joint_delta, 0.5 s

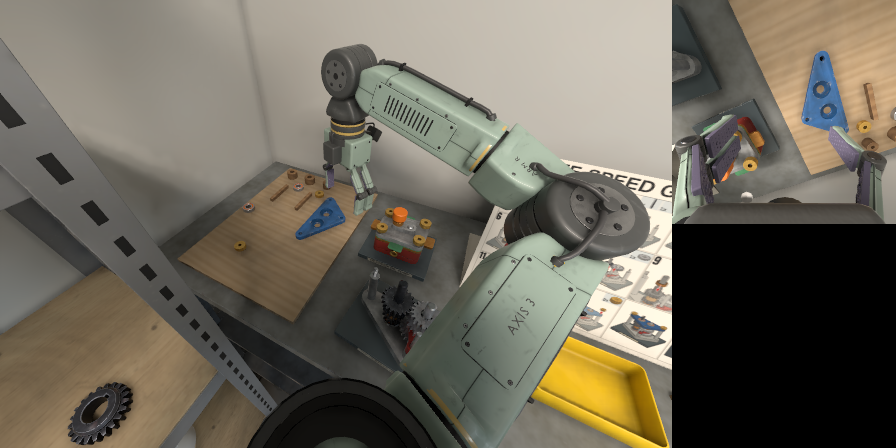R joints 53 107 -71 101 111 -104 -78, 691 7 146, -1 0 -100, 75 66 0, 104. Torso joints 618. Base. Head 3 44. Camera 238 4 492, 72 4 -69, 5 -100 0

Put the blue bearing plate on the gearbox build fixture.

R389444425398405538273500 B500500500
